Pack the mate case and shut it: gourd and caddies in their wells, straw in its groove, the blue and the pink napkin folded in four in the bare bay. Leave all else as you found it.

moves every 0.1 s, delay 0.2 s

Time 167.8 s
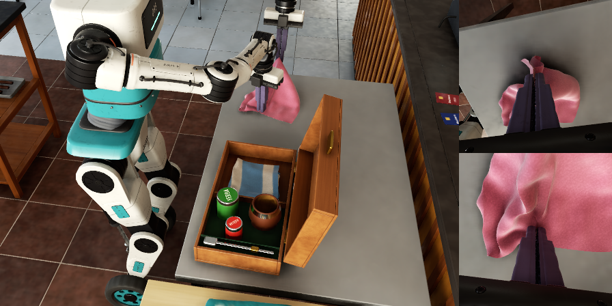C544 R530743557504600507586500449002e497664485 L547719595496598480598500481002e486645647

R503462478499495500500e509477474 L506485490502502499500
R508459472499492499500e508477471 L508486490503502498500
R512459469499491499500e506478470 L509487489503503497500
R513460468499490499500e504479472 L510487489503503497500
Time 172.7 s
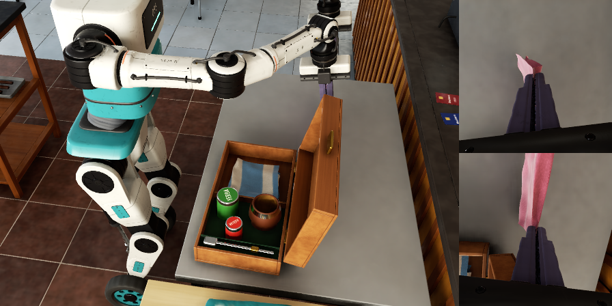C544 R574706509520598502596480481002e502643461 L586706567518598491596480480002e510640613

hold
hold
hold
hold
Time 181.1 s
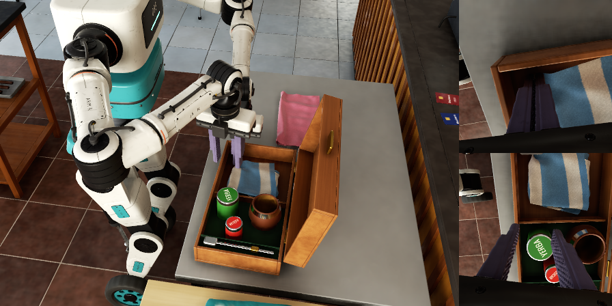C544 R503702453503600509593500464047e448642394 L510741491500600500598500480002e508654563

L504454501497500501500
L506450503497500501500
L507448504496500501500
L507448504495500501500
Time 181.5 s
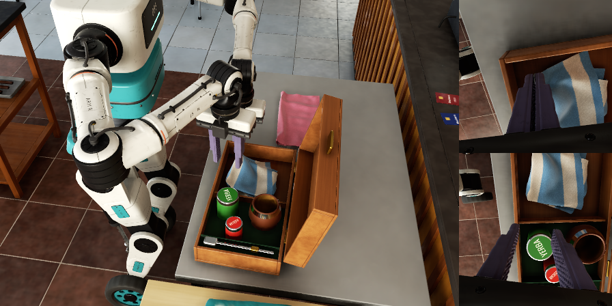C544 R503702453503600509593500464047e448642394 L511726491500600497598500480002e510648567

L507448504495500502500
L507449505496499502500
L507449508496499501500
L506449510495500501500
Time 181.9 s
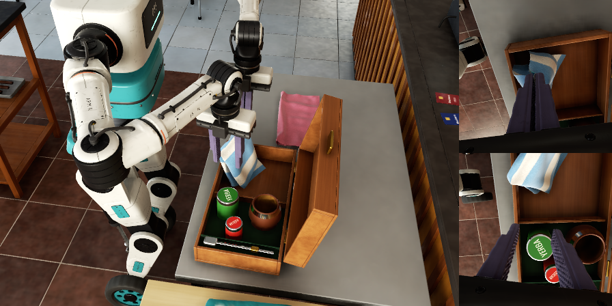C544 R503702453503600509593500464047e448642394 L514703493498599490598500480002e512638574

L504450513494500502500
L503451516494500502500
L503452519493500502500
L502453520493500502500
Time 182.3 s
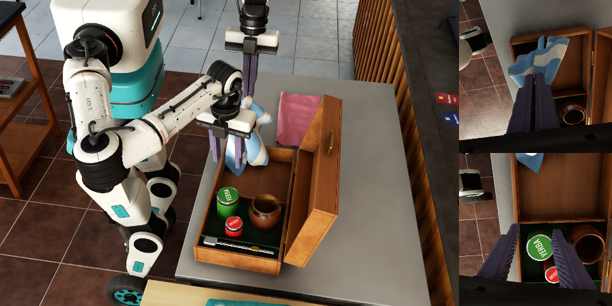C544 R503702453503599509593500464047e448642394 L516681498496598481598500481002e513628583

L502455523493500502500
L502459527493500502500
L503471536495500501500
L503486544497500501500
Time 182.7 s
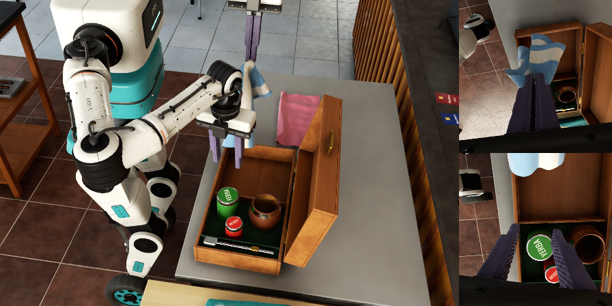C544 R503702453503599509593500464047e448642394 L517660508494595470598500481002e511622596

L503500544e493513537
L502508537
L501508521
hold
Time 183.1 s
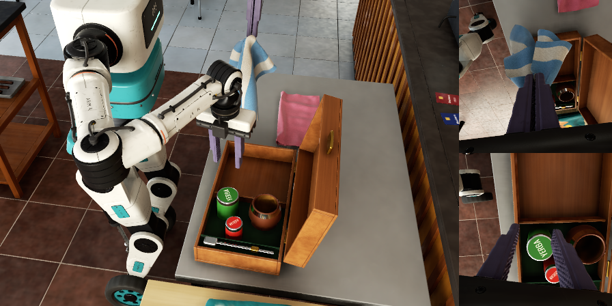C544 R503702453503599509593500464047e448642394 L518655526494594466598499481002e508624613

hold
hold
hold
hold
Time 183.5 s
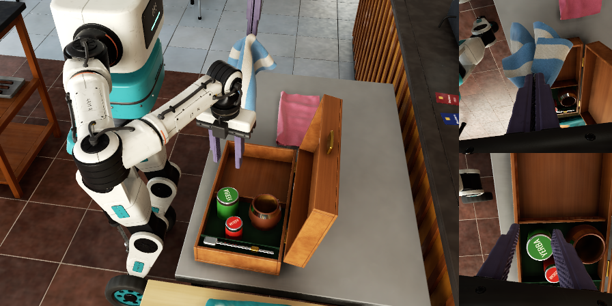C544 R503702453503600509593500464047e448642394 L518657529493594466598500481002e506626618

hold
hold
hold
hold
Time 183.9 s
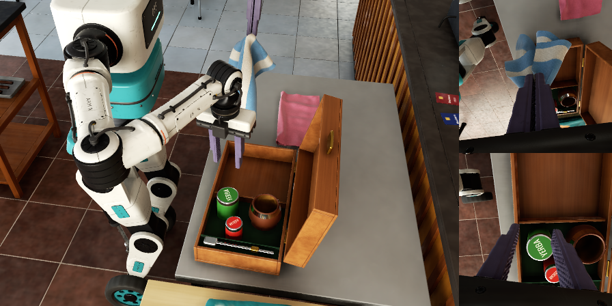C544 R503702453503600509593500464047e448642394 L518657529493594467598500481002e506626617

hold
hold
hold
hold
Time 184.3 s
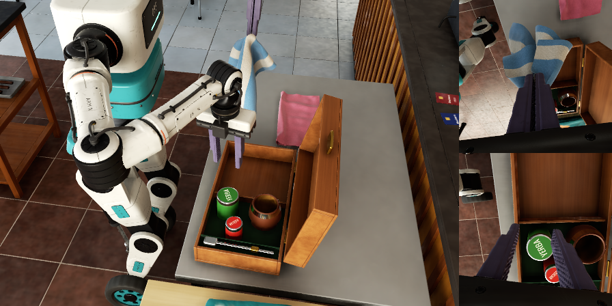C544 R503702453503600509593500464047e448642394 L518657529493594467598500481002e506626617

hold
hold
hold
hold
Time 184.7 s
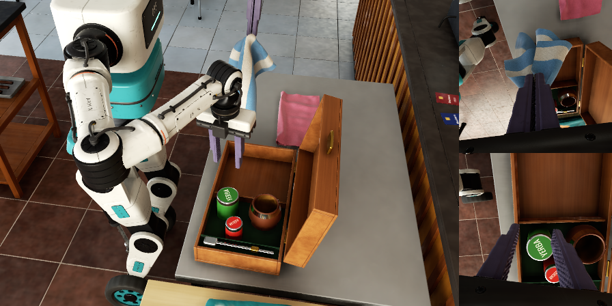C544 R503702453503600509593500464047e448642394 L518657529493594467598500481002e506626617

hold
hold
hold
hold
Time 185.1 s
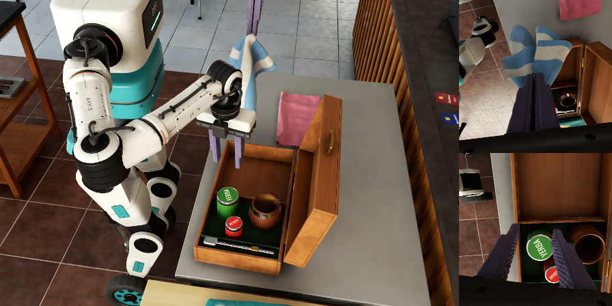C544 R503702453503600509593500464047e448642394 L518657529493594467598500481002e506626617

hold
hold
hold
hold
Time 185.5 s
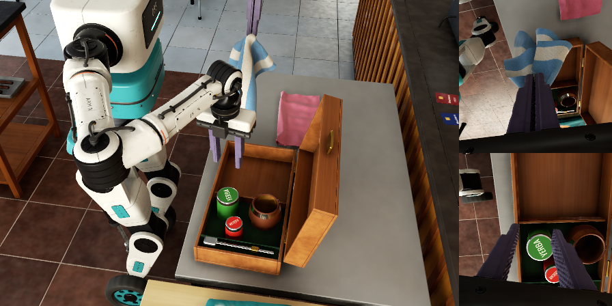C544 R503702453503600509593500464047e448642394 L518657529493594467598500481002e506626617

hold
hold
R501500506 L499516500
R503500513 L497533500501500500500
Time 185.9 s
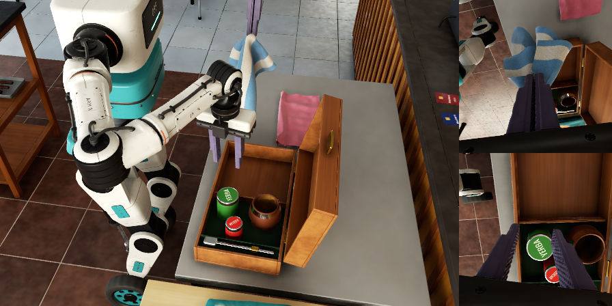C544 R503702453503600509593500464047e448642394 L518657529493594467598500481002e506626617

R504500520 L498542507502500500500
R505501524500499500500 L500541514502500499500
R504502527500498500500 L502537522502500499500
R504502528500498500503 L504533528502500500500
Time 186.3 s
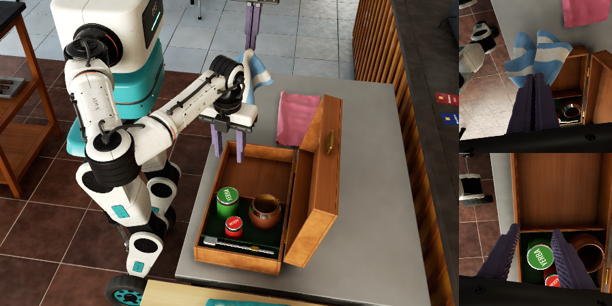C544 R504702459503600509593500464047e452642395 L517671531494595468598500481002e506632620

R505502529500498500500 L505531531502500500500
R505503529500498500504 L505530531502500500500
R504504531500498500500 L505529531503500499500
R505505533500498500500e527499518 L505529531503500499500
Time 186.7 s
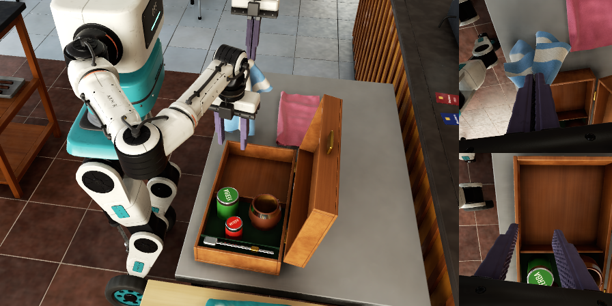C544 R506703472503600509595500467051e464643401 L519686543494596471598500481002e501640630

R506507536500498500500e530500524 L505529531503500500500
R507508539500498500504 L507529532503500500500
R506510540500497500500 L507528532503500499500
R506512540 L507526533503500499500
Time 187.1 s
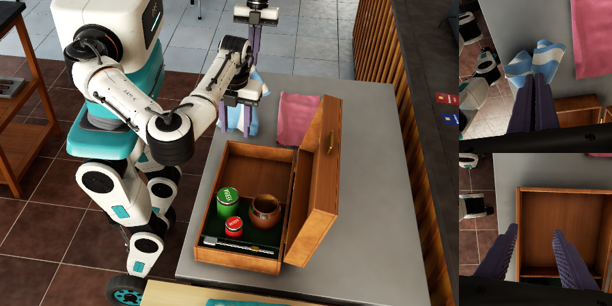C544 R508706487502600508595500470055e476644410 L521698557495597475598500480002e494645639

R507514540499498500500 L507524534
R508517540499497500504 L508523535502500499500
R508520541499497500500 L508522537
R509521540499497499500 L508519537502500500500
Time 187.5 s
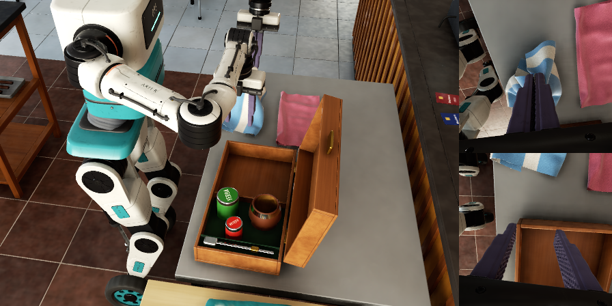C544 R511711505501600507597500474059e489647425 L524710571496597478598500480002e486649647

R508520537499498499500 L508517534
R507518531499498500500e510506532 L506514529e487497510
R504510518 L503508518
R501503506
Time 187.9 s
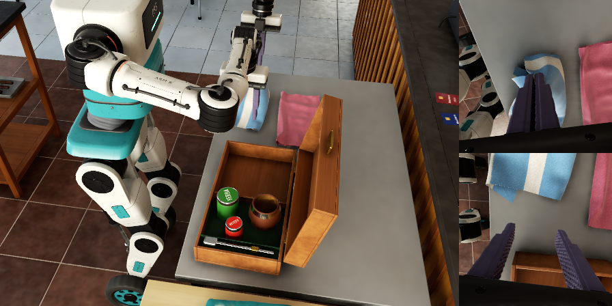C544 R514720522501600505597500478059e497652443 L527718587495598480598500480002e478650653

L500500500
hold
hold
hold
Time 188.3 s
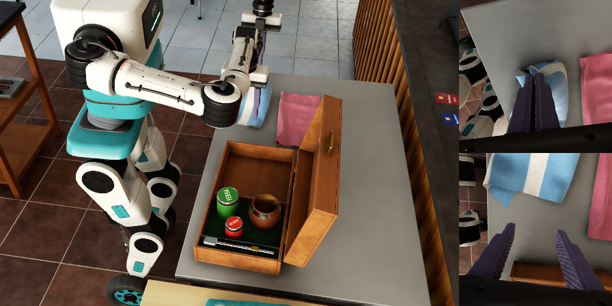C544 R515722525501600504598500478059e499652448 L528719590496598480598500480002e476649654

hold
hold
R496511506500502500491
R491523513500504500477
R487531517499505500500
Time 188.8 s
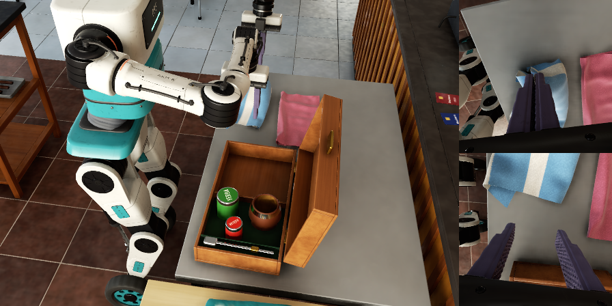C544 R515722525501600505598500478059e498652448 L528719590496598480598500480002e476649654

R486534518499505500471
R488531516499504500500
R492525511499503500500
R496518506500502500500
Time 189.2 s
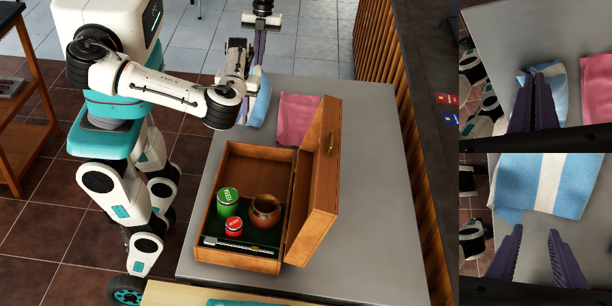C544 R509736532501600503596500471030e498660455 L528719590496598480598500480002e476649654

R499512501501501500509
R498506500
R497503501500500500517
R495503501
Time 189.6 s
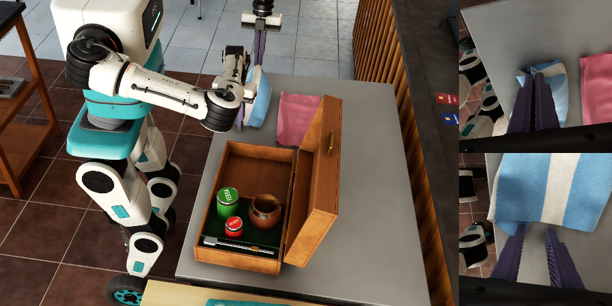C544 R507743534501600503595500469030e498665458 L528719590496598480598500480002e476649654

R494503501500500500511
R494503501
R495503501
R496503501
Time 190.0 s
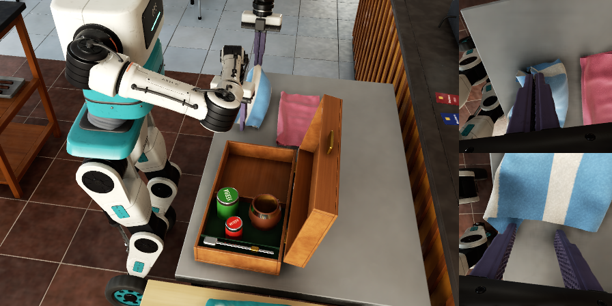C544 R506743535501600503595500468055e497665459 L528719590496598480598500480002e476649654

R497501500
R499494500e502493500
R503484500500500499495
R510475504
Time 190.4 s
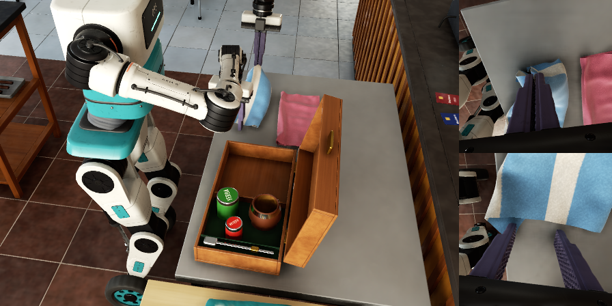C544 R504743535501600503595500468056e497665459 L528719590496598480598500480002e476649654

R515472506
R511481505
R504494502
hold
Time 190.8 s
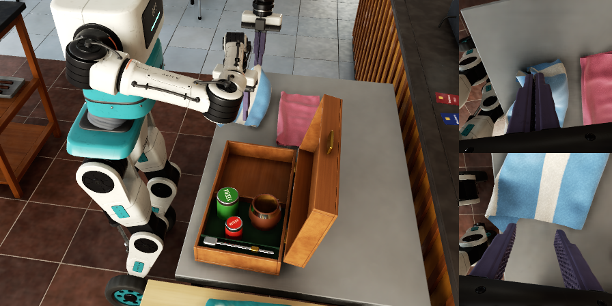C544 R509732537501600503595500468051e499660460 L528719590496598480598500480002e476649654

hold
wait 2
R500509506499501501490
R500519512499502501484
R500522513
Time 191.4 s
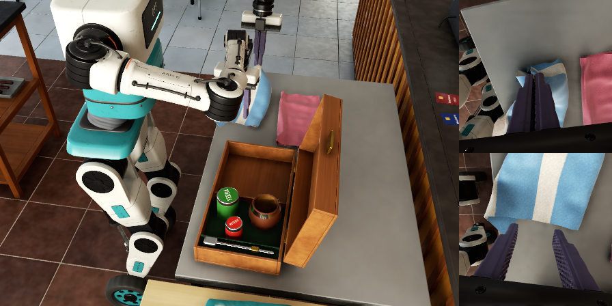C544 R509732537501600503595500468051e499659461 L528719590496598480598500480002e476649654

R500520510500501499500
R500516506500501500500
R501511502500501500491
R500505500
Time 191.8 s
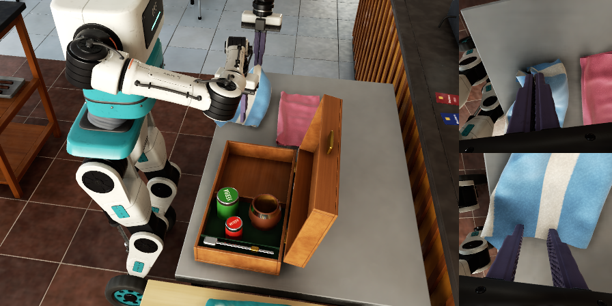C544 R509741542501600502594500466035e499663467 L528719590496598480598500480002e476649654

R500503499500499499490
hold
R501503499500501500492
R501503499500501500500
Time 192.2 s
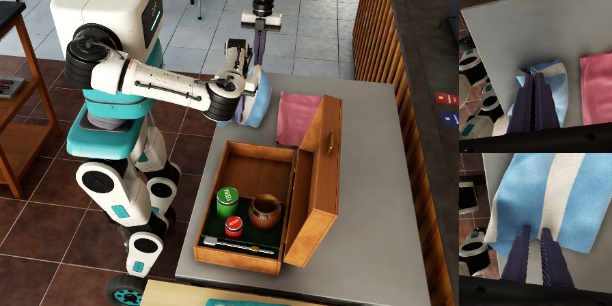C544 R509743543501600502594500467016e498665468 L528719590496598480598500480002e476649654

R501503499500500500495
hold
hold
hold
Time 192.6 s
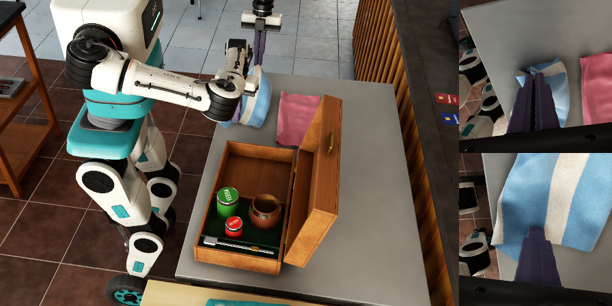C544 R509743543500600502594501466000e498665468 L528719590496598480598500480002e476649654

R502496498500500499509
R503490498501500499527
R504488498503500499500
R504490498504500498540
R505492498504500498540
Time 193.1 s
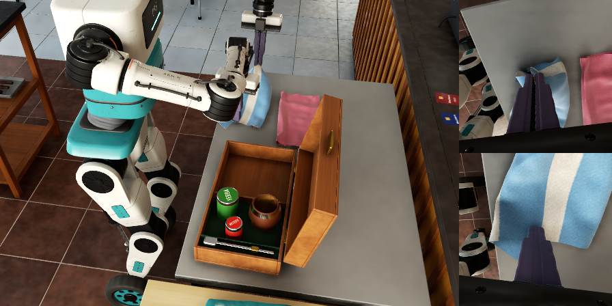C544 R510740543501600504594500466000e498664467 L528719590496598480598500480002e476649654

R506493499504500499525
hold
R501499499
hold
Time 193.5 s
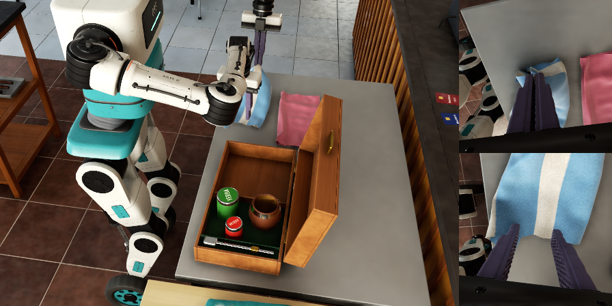C544 R512737542503599509594500466046e498663462 L528719590496598480598500480002e476649654

hold
R500509504500499501500
R501518507501498502497e499506508
R501518505
R500512502
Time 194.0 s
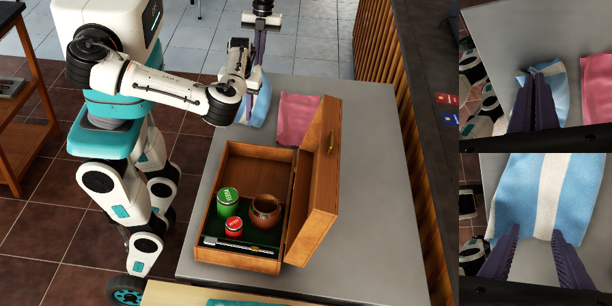C544 R512739543502600510594501467046e498663462 L528719590496598480598500480002e476649654

R499506501500499500490
R498505501
R498505500500500501490
R497505500501500501490
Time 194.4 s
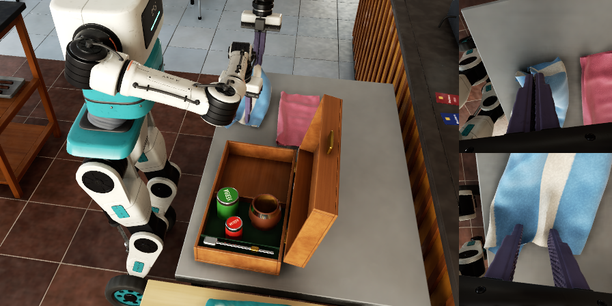C544 R512742544502600510595501469037e498665464 L528719590496598480598500480002e476649654

R497505500501500501490
R497505500500500501490
R497505500500500501491
R497505500500500501492
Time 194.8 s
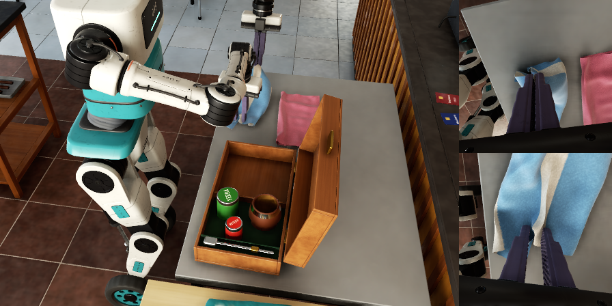C544 R512742544502599510595502469017e498665464 L528719590496598480598500480002e476649654

R498505499500500500495
R497505500
hold
R498505499500500501500
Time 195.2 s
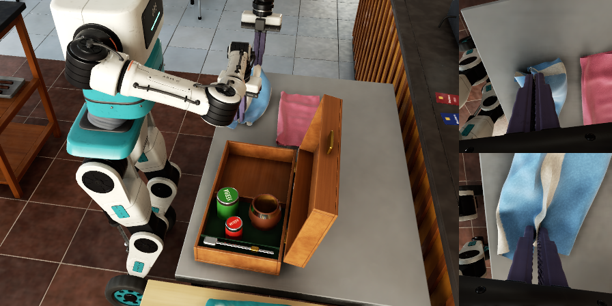C544 R511742544502599510595502469007e498665464 L528719590496598480598500480002e476649654

hold
hold
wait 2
R497490494 L501493498
R496474488 L502486497
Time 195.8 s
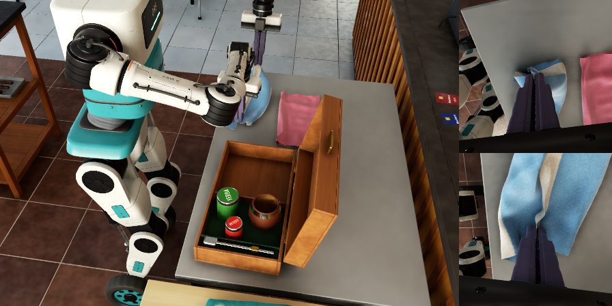C544 R511742544501599511595502469002e498665464 L528719590496598480598500480002e476649654

R501461484500499500500 L503483495502501499500
R506456481499497500500 L503484494504502499500
R508454480498497500500 L504484494504502499500
R509455479498497500500e502473484 L505484494504502499500
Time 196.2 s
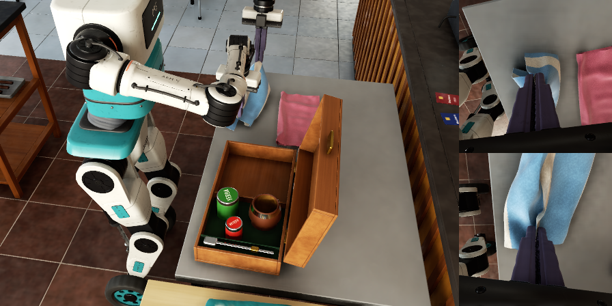C544 R511733540501599511595502469002e499661459 L528714589496598481598500480002e477648653

R512457478498497499500e501472485 L507485492504502499500
R515460475498497499500 L510486489504502499500
R522468471499497498500 L516486484504500498500
R529478468499496497500 L522487480504497496500
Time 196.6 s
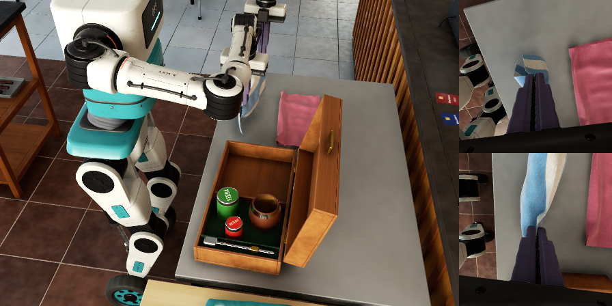C544 R515713531502600509597500474002e500649451 L531707586497599488597500477002e483646650

R530487469499496497500 L524490479503496496500
R526493473498497498500 L522493482502497496500
R516497484 L513496491
R505499494499500499500
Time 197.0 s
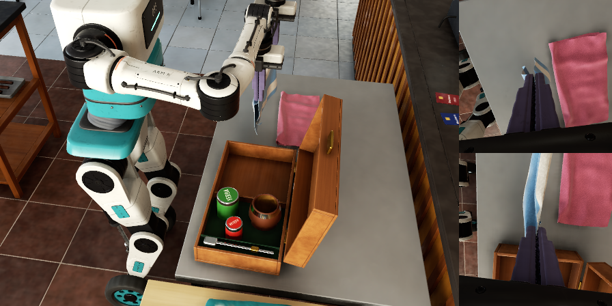C544 R526702518505600508598497479002e498643442 L539702577502600493598497479002e492644641

L500501502
L500501502
hold
hold
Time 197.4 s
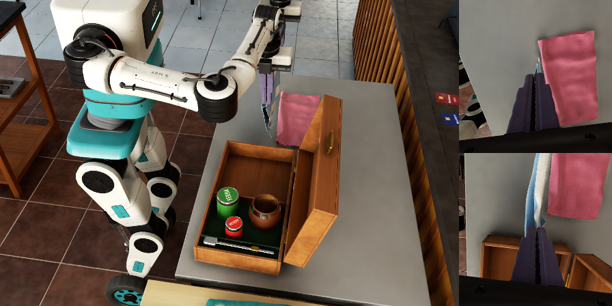C544 R530701514506600507598495481002e497643440 L543701575504600494598495480002e495644638

hold
hold
hold
hold
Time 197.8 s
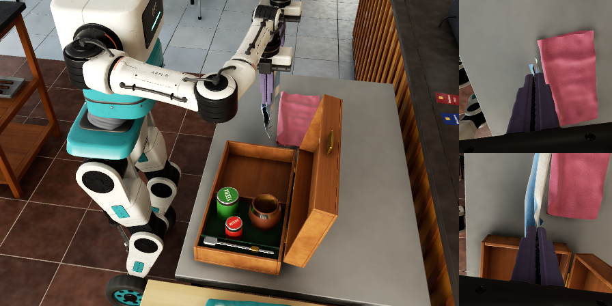C544 R530701514506600507598495481002e497643440 L543701574504600493598495480002e495644638

hold
hold
hold
hold
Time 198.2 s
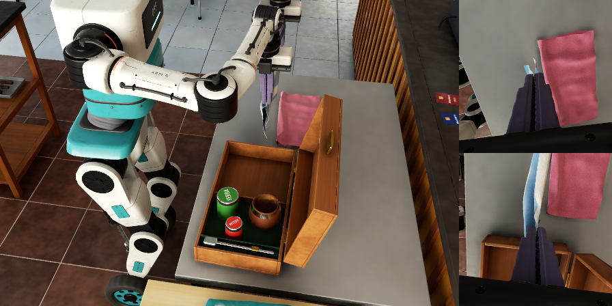C544 R531701514506600507598495481002e497643440 L543701574504600493598495480002e495644638

hold
hold
hold
hold
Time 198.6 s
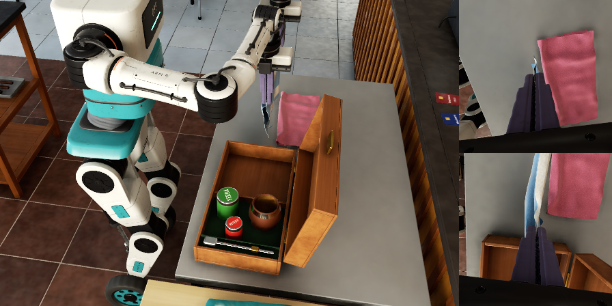C544 R531701514506600507598495481002e497643440 L543701574504600493598495480002e495644638

hold
hold
hold
hold
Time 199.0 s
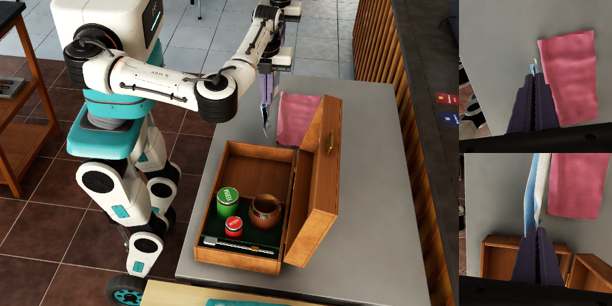C544 R531701514506600507598495481002e497643440 L543701574504600493598495480002e495644638

hold
hold
hold
R500503500 L500503502
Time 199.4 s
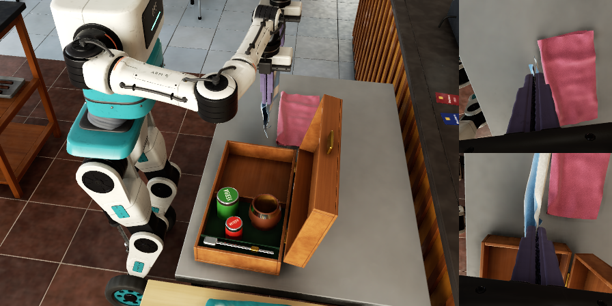C544 R531701514506600507598495481002e497643440 L543701574504600493598495480002e495644638

R504516502499500499500 L504516504501500499500
R505531505498500498500 L505531507502499498500
R496537507498500496500 L496538509501499496500
R483537508498501493500e499514501 L483537510500500493500
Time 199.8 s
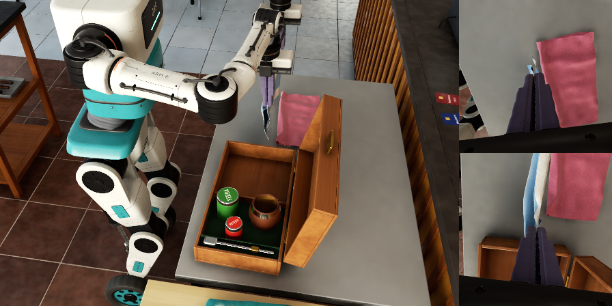C544 R532705515507600507598494481002e497644441 L544705575505600494598494480002e495645638

R473534508498501491500 L474533510499500491500
R469531508498500491500 L470531510499500491500
R468530507498500491500 L468530509498500491500
R467529507498500491500 L467530509498500491500
